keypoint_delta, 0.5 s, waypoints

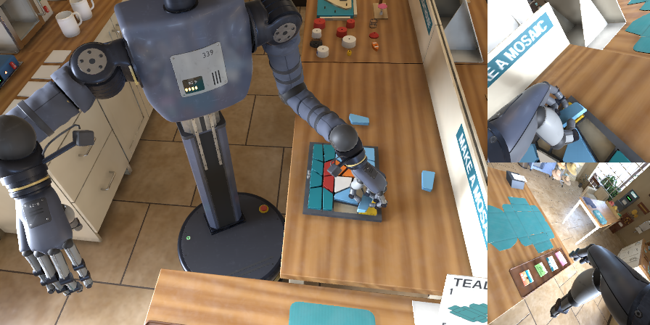R -337 573 298, 0 100 0, 37 0 -93, 96, tips 15 -12 123, 21 106 124, 4 106 125, -13 107 122, -28 104 102. L 263 942 604, -7 99 -11, -85 0 52, 13, tips 17 -27 107, 18 -65 108, 7 -45 63, -10 -42 56, -22 -42 51. Base. Camera 978, -7 76 64, 100 9 0

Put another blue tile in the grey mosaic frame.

R501500500 L499508553504497475487501515t500494497i501508497m500500500r500500500l501501501 B500500500
